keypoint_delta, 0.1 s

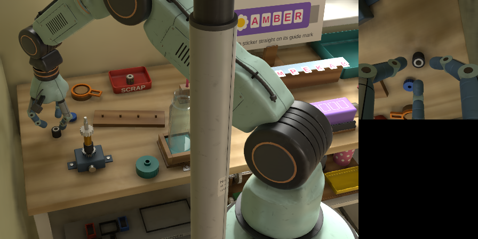R -289 834 930, 0 100 0, -80 0 59, 39, tips 0 -28 147, 24 14 146, -24 14 147. Base. Camera 889, 3 66 75, 100 -5 0

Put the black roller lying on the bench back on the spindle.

R500518501492500504505500495t500504499i496498499m504497499 B500500500
